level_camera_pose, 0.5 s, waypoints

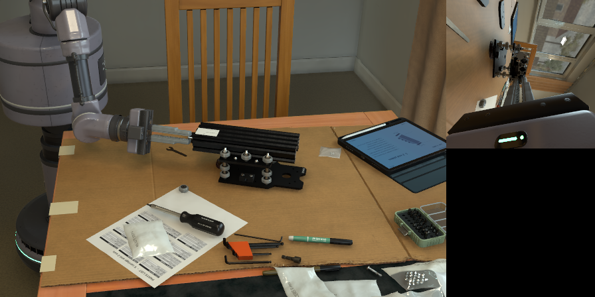R -88 728 1304, 97 0 -24, 9 -93 37, 9. Camera 830, 0 50 86, 100 -1 0
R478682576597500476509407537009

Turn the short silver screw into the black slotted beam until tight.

R478682576597501476484430430006
